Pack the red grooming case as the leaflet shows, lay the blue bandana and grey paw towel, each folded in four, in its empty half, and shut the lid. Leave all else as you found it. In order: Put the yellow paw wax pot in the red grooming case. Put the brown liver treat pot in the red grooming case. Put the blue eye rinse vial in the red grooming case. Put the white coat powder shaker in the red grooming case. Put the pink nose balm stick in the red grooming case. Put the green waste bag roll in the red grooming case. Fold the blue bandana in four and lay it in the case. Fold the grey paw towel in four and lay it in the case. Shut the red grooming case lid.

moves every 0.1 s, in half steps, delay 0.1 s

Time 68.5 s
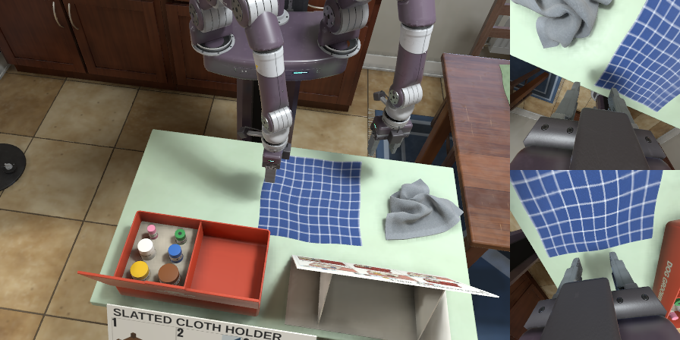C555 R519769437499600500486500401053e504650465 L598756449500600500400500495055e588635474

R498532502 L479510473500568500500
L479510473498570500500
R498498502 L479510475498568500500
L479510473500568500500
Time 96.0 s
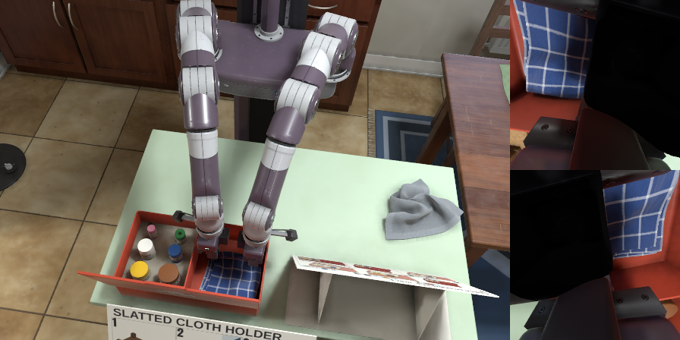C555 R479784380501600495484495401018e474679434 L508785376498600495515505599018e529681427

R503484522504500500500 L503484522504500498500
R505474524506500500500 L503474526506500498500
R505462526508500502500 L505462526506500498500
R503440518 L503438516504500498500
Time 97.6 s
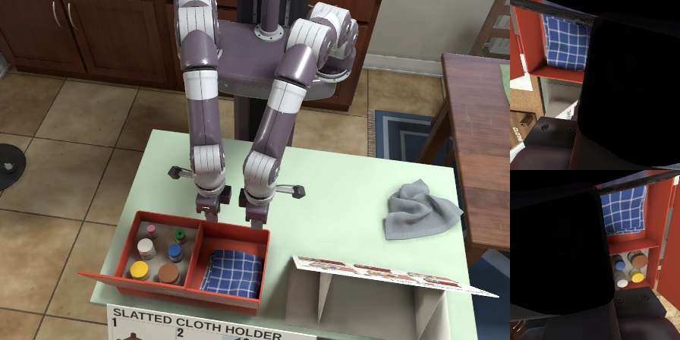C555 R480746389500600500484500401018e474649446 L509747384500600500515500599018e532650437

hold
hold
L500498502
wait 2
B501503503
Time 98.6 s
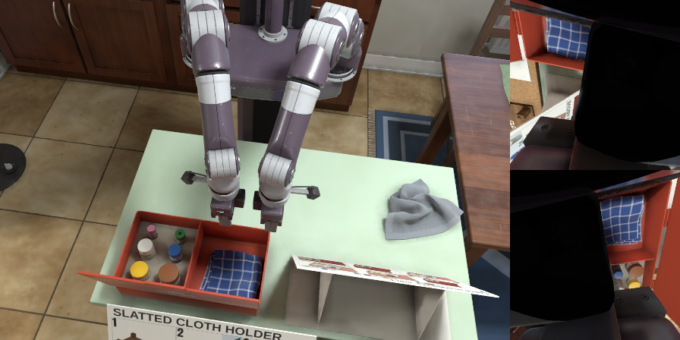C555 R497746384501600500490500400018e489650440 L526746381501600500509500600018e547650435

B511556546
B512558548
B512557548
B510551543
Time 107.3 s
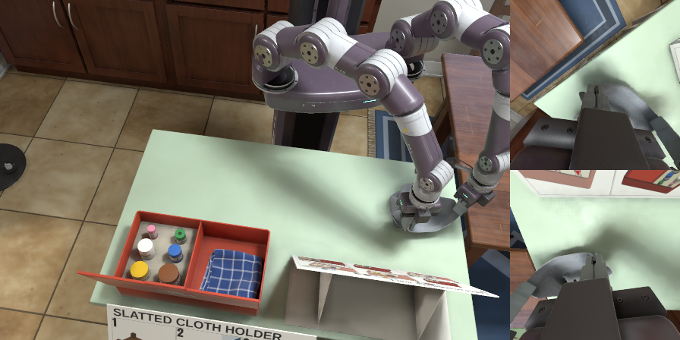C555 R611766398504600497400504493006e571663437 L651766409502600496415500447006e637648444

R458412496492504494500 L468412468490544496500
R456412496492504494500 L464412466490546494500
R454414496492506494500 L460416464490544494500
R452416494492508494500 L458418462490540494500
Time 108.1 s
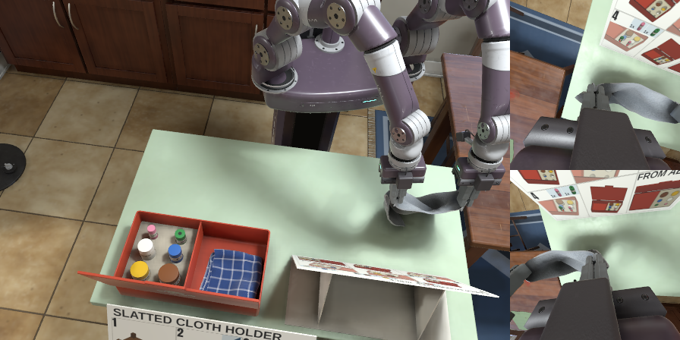C555 R591729395514598483401515505006e549632449 L634730392504598478400505504006e621629457

R449424487492520494500 L444426457490524497500
R447426487492520494500 L442428457488522497500
R447428487490520492500 L442430457488522497500
R450440489492520494500 L444440461488520497500
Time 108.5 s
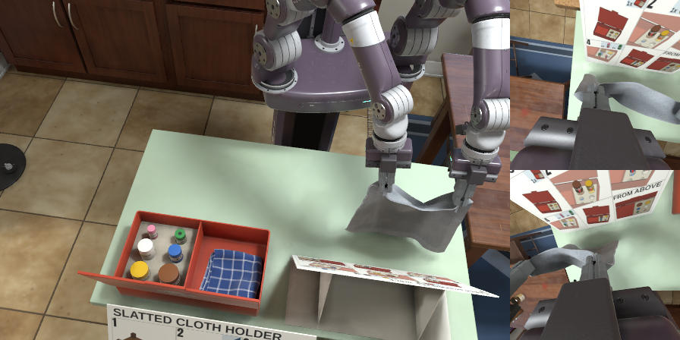C555 R579713392517595474404522518006e538623457 L621714383503595470403509521006e615625460

R468486500496516496500 L463486482492514500500
R487534513498508498500 L486536505496508500500
R503556528500504498500 L503560526500502500500
R510562541504502500500 L510562541504500500500
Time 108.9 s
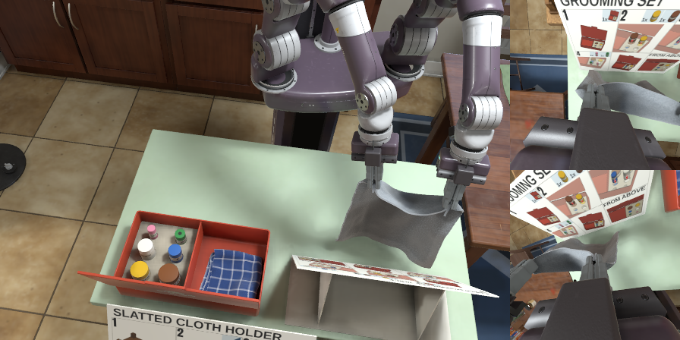C555 R576718395518594471407525525006e536622459 L617718382501594467404511527006e614626460

R511562551508500502500 L513560551506500500500
R513562557508498500500 L515562557508500498500
R515562559508498500500 L517564559508500498500
R517562561510500503500 L517562561508500498500
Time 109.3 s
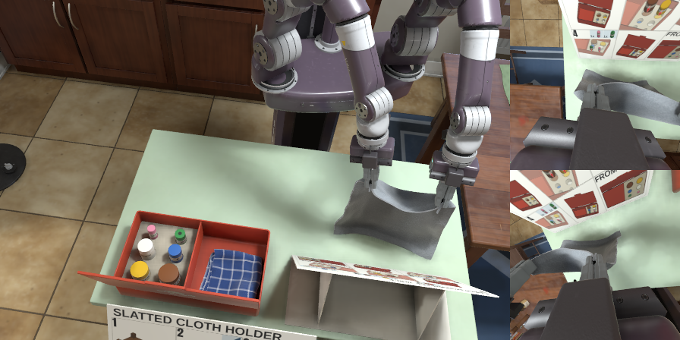C555 R579732406517596477406523526006e541626457 L620733394502596472404510527006e616628459

R517562563510500503500 L517560561510500499500
R517560563510500503500 L517560563510500499500
R515562563510500503500 L517562565510500499500
R515562563510500503500 L517560563508500498500
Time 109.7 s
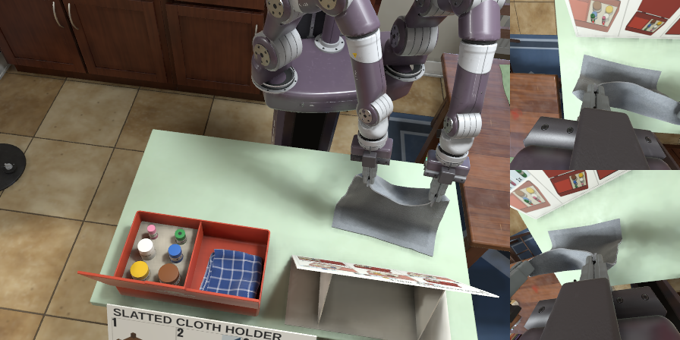C555 R583746420514598484406518528006e549631455 L624747407503598479404509528006e618632456

R517560563510500503500 L517558561508500500500
R517558561508500504500 L515558561510500501500
R513548551506498504500 L513548553508500498500
R510534539506498502500 L510534539506500500500
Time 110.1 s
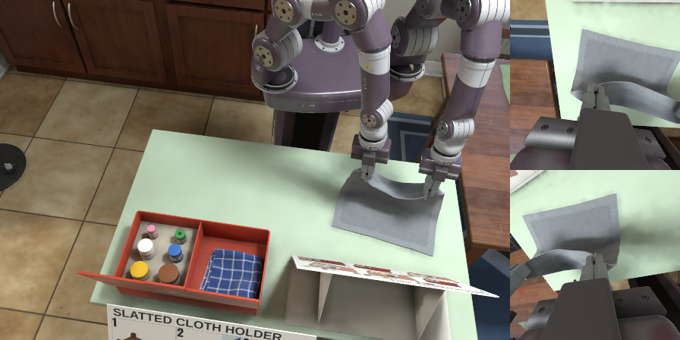C555 R587759432511599490405514528006e559639455 L628759419503599485404507529006e622637452

R503518522 L505518520
R500504508
L498498502
hold
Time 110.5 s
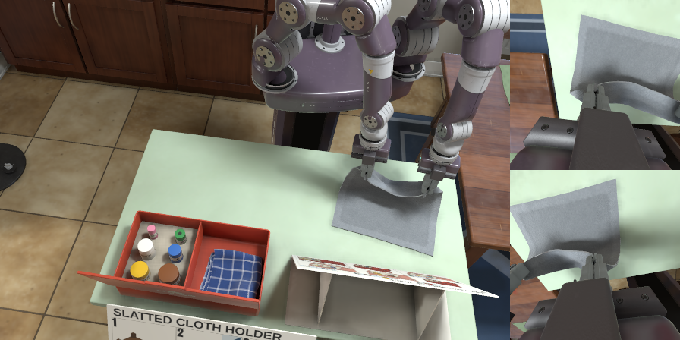C555 R587761434511599492405513528006e561640455 L629762422502599486404506529006e623639451

hold
hold
hold
hold
R491504482 L491504482
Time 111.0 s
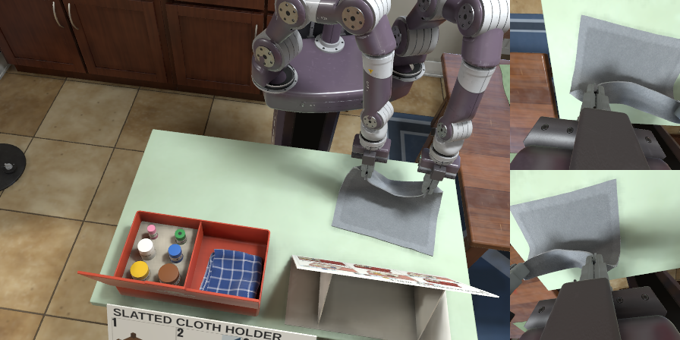C555 R588761434511599492405513528006e560640455 L629762422502599486404506529006e623639451

R484512459498502500500 L484510459
R477520437498502502500 L477520437
R474524423498500504500 L474524423500500502500
R474530425500500504500 L474530425502500502500
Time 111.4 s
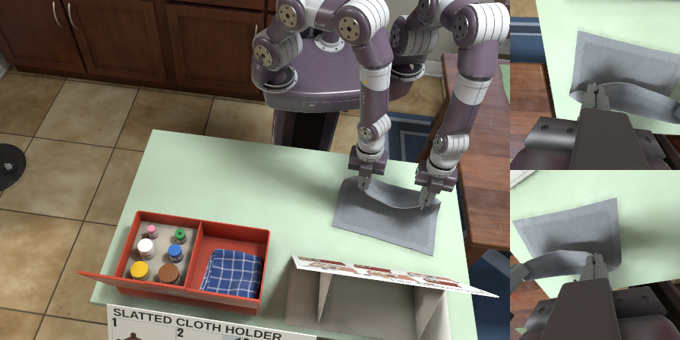C555 R584765424510599491405512529006e559643450 L625765411502599487404506529006e621643446

R477536437502500504500 L477534437504500502500
R482540453502502506500 L480538451506502502500
R486542463504502506500 L484542461506502500500
R488544469506502506500 L488544467508502500500
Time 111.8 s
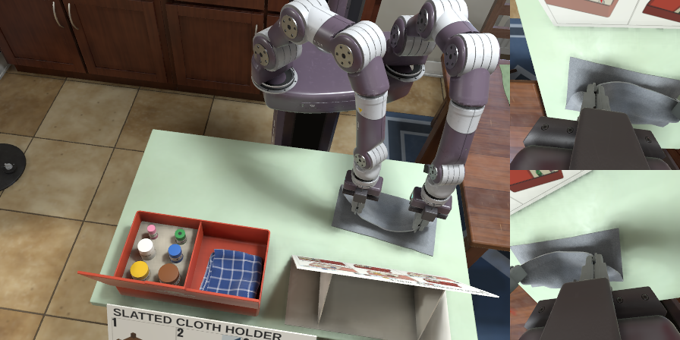C555 R579774410506600494405507530006e559654437 L620775397501600492404503529006e617657435

R489544473506502506500 L489544471508502500500
R495534482504500504500 L491534482506500500500
R498526492504500504500 L494524494504500502500
R500522500 L496522500502500502500
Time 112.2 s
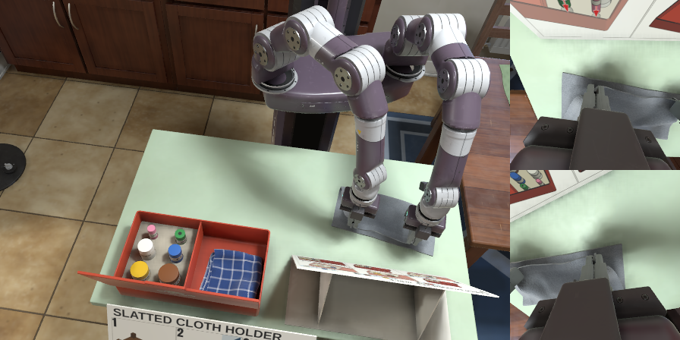C555 R578783405501600499405502531006e560663431 L619783392500600498405501530006e617666430

R504520502502500502500 L496522504502500500500
R502518500 L496518502
R498516502502500500508 L498512502502500500507
R492512506 L506508498
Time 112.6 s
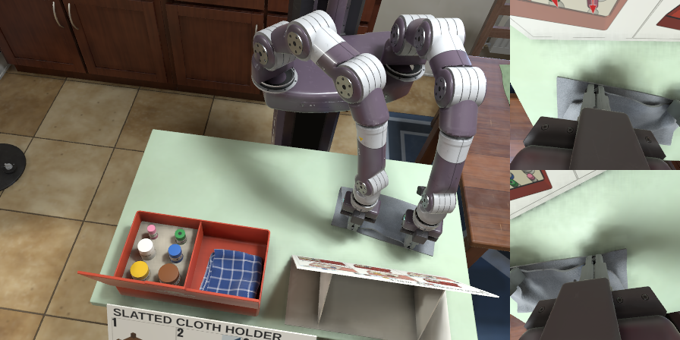C555 R579787405500600500405500531013e561667430 L618787392500600500405500530010e616670428

R486502505500500500513 L514504497500500500515
R480500509 L520502495
R480500509500500502513 L522504495500500500514
R480500507 L522504495
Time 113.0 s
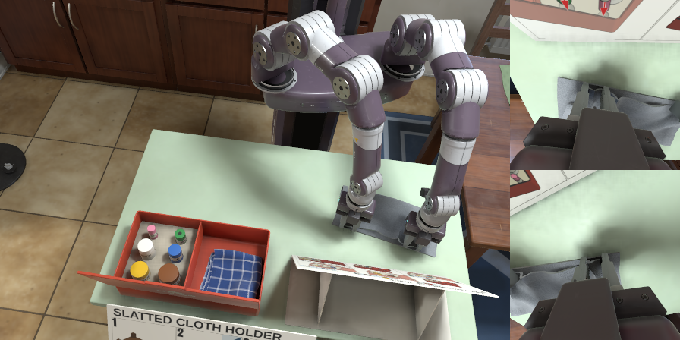C555 R575787406500600500405500531039e559666429 L621787391500600500405500530038e619671428

R480500507500500500513 L520504495498500500513
R478500509 L522504495
R480500509 L520504495
R488500505 L512504499
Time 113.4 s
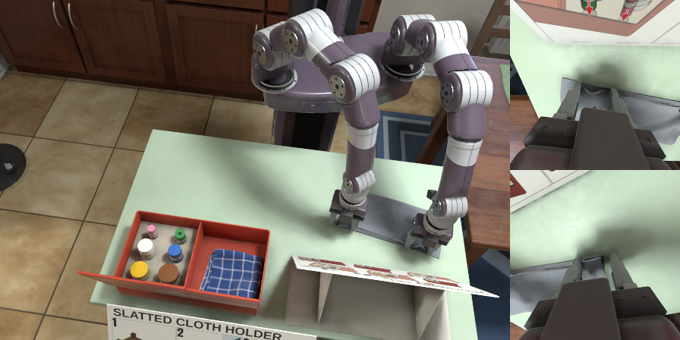C555 R571787407501600500405501531053e557665429 L625788390500600500405500530052e621672428

hold
hold
hold
R498496502 L504496500
R498492502 L504492502
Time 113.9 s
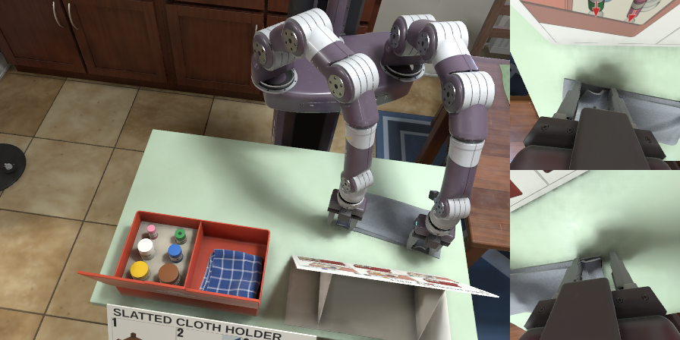C555 R571787407501600500405501531053e557665429 L626788390499600500405499530052e622672428

R498486502500498502500 L504486504
R500476502500492502500 L501476510
R502458500500476500500 L503458524500502498500
R502444496500458500500 L506442536
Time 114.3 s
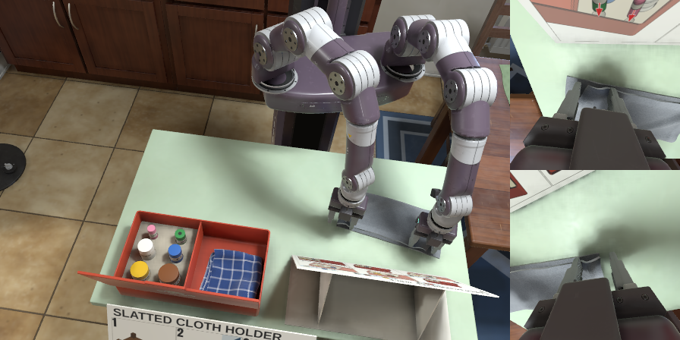C555 R571783408500600500403500526052e556660431 L627784391500600500405500530051e622666430

R507448486498436500500 L503448550
R513464479500420500500 L499464560502500500503
R517476473500412500500 L495476558
R519484473500410500503 L491482554
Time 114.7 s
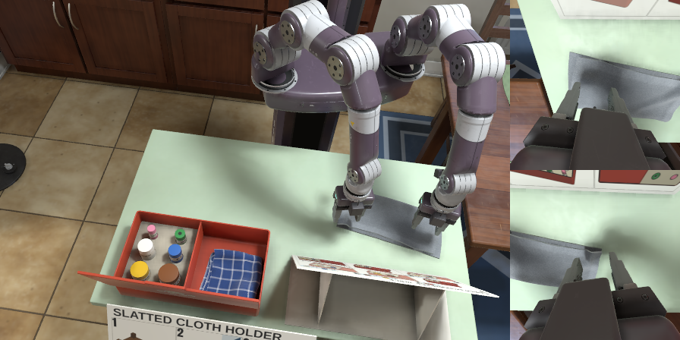C555 R573773404500600500403500474052e555655432 L627774402500600500405500531054e622655436

R523488475500410500500 L487486551
R527490479500410500500 L483490551
R529492483498412500500 L480492547
R531494484498410500500 L478492543500500500503
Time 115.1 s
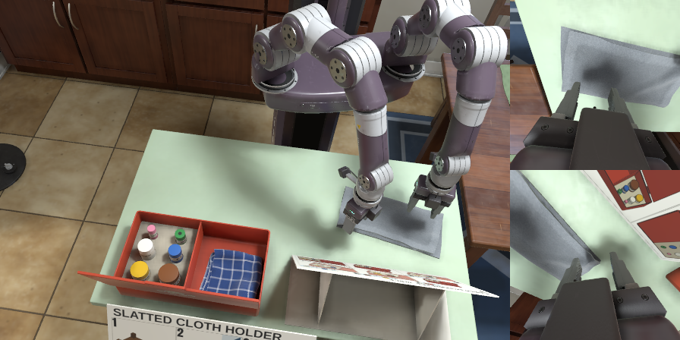C555 R578771398500600500442500419055e557657431 L624772413500600500405500531054e620650440

R533494488500410500500 L476494537
R534494492500410500503 L474494535
R534496494500412498500 L472496531
R536496498498410498500 L473496527
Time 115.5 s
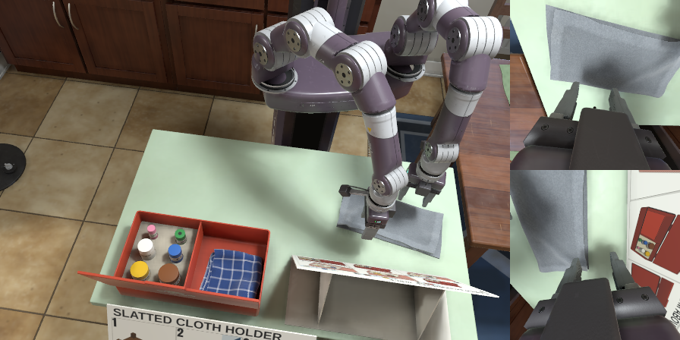C555 R585770396499600500498500400057e560659431 L620771420500600500405501531057e618647443

R536494502498410498500 L473494523
R536494506500410500500 L473494521500500500503
R536494510500410500500 L473496517
R533496512498412498500e510506504 L475496513e484494495
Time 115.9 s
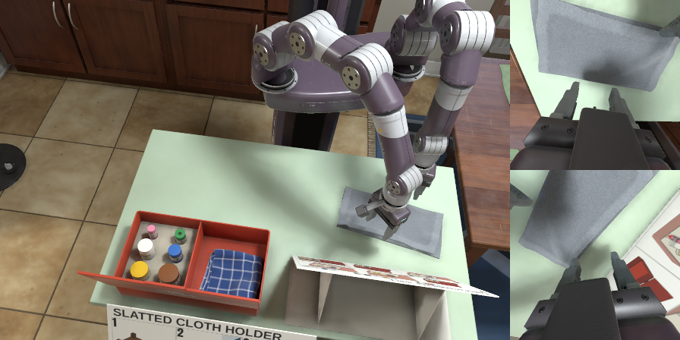C555 R593769395500600500562500421058e564661432 L614770425501600500405501531059e614646444

R527496511498428498503 L480496509
R519496511500448500500 L484496507
R508498506500472500500
R502498502 L496498502
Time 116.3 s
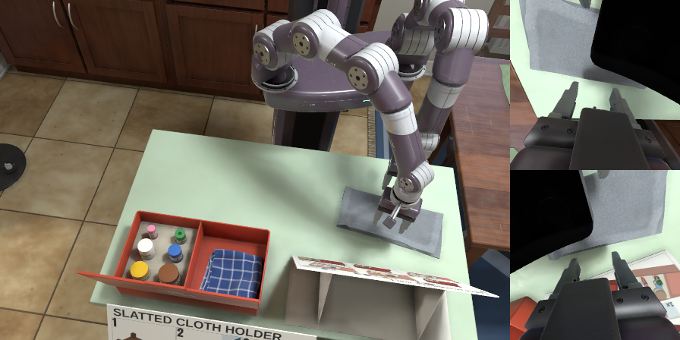C555 R599769398500600500594500465061e567662434 L610769427500600500405501531060e610644444

hold
hold
hold
hold
R504518502502500498500 L504520500504500500500
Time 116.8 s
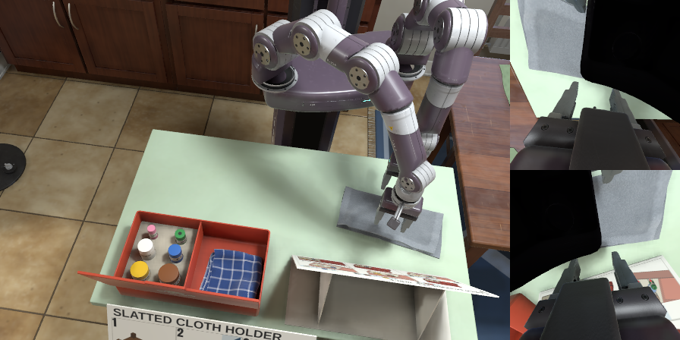C555 R600769398500600500595500469061e567662434 L609769427500600500405500531060e610644444

R510542503504500498500 L510542497508500498500
R514562503506500498500 L514560495508500496500
R516568503506500498500 L514566495508500496500
R508556502504500498500 L508556498
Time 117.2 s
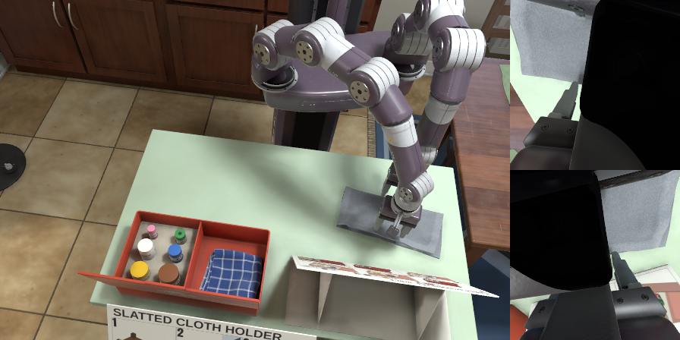C555 R603781398501600504595501469061e570674431 L612782426502600507405500531060e611657437

R502536502 L502536500
R500520504 L498520502
R498510504498500498497 L498510504498500500497
R498506502 L498504504500500500500
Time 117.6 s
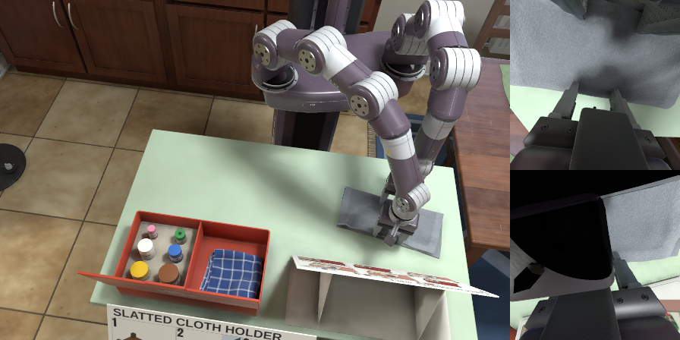C555 R603787398502600505595500469060e571679431 L613788425502600506405500531059e612662435

hold
hold
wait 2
R498502500500500500490 L500504502500500500490
R498504500500500500490 L500504502500500500490
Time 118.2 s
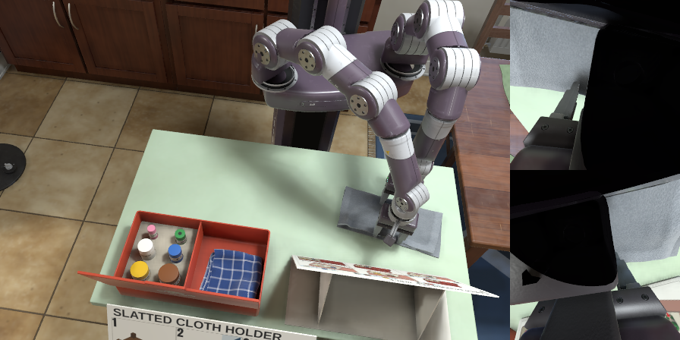C555 R603787398502600505595500469058e571679430 L613788425502600506405500531053e612662434

R498504502500500500497 L500504504500500500497
hold
hold
hold
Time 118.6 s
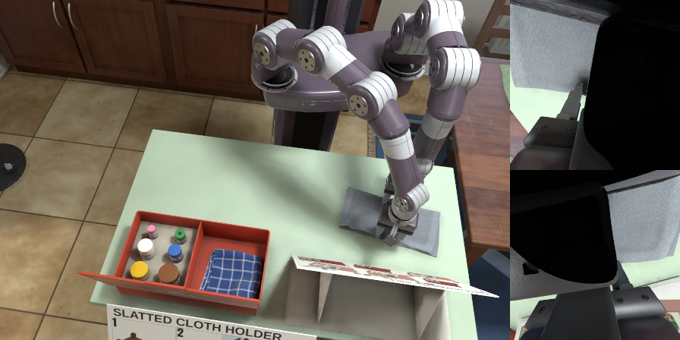C555 R603787398502600505595499469046e571679430 L613788425502600506405500531045e612662434

R498504502500500500490 L498504502502500500490
R498504502500500500490 L498504502502500500490
R498504502500500502490 L500504502500500500490
R498504502500500502490 L500504502500500500490
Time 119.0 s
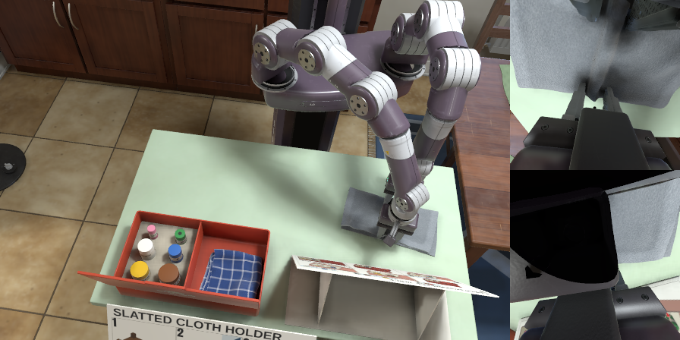C555 R604787398502600504595499469026e571680430 L613788425502600506405500531026e612662434

R498504502500500500490 L500504504500500500490
R498504504500500500490 L500504502500500498490
R498504504500500500492 L498504502502500498491
R498504502500500500492 L500504504502500500491
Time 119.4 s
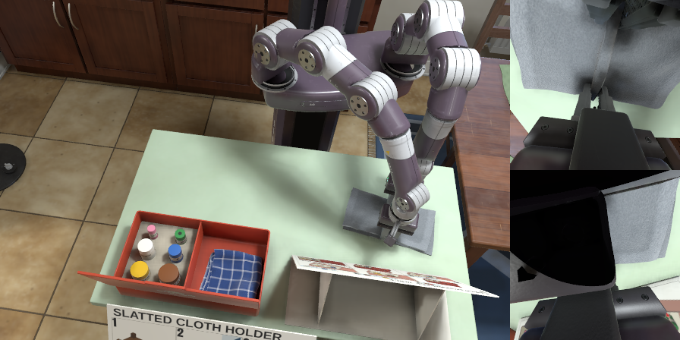C555 R604787398502600504595499469013e571679431 L613788425502600506405500531012e611662434

R496502502502500500494 L500502504500500500494
R498500502502500502494 L500500504500500500494
R498498502500500502494 L500498504502500500494
R498498502498500500494 L500498506502500500495
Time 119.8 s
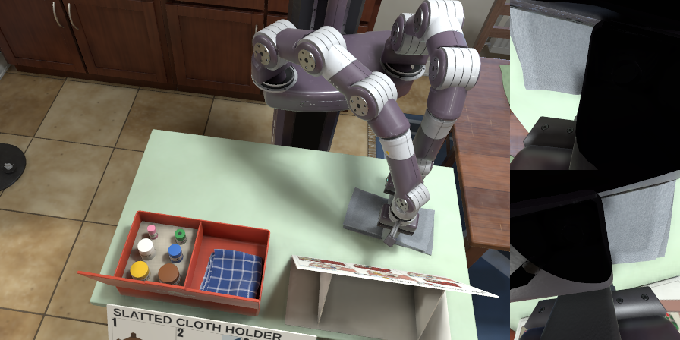C555 R604787398502600505595500469011e571679430 L613787425502600506405500531009e612661434

R496498502500500500495 L500500506500498500495
L500500504500498500495
hold
hold
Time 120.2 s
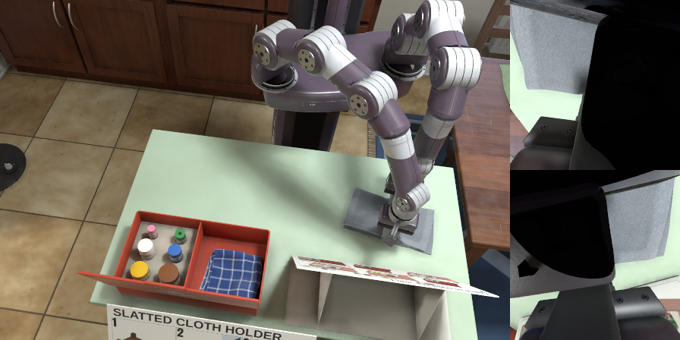C555 R603786398502600505595500469011e571679430 L613787425502600506405500531009e612661434

hold
hold
R498490502496500504500 L498494504496500502500
R500478502492500508500 L500486504492500504500
R500466502494500504500 L500478504494500502500
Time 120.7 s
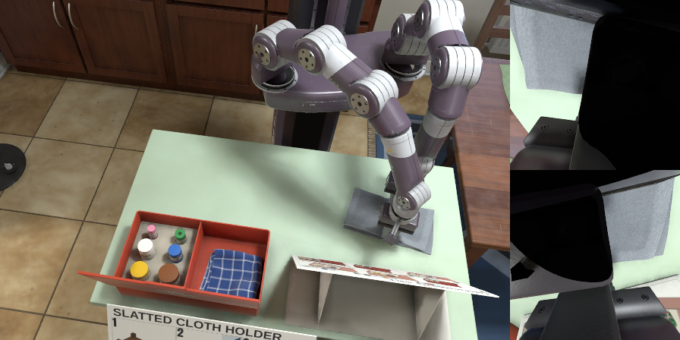C555 R603784398499600502595501469010e571677432 L613786425500600503405500531008e612660435

R500458502496500500500 L500474504496500500500e501478518
R498462502498500498500 L498476502496500500500e501482518
R498472502498500498500 L498482502
R498484500 L498490500
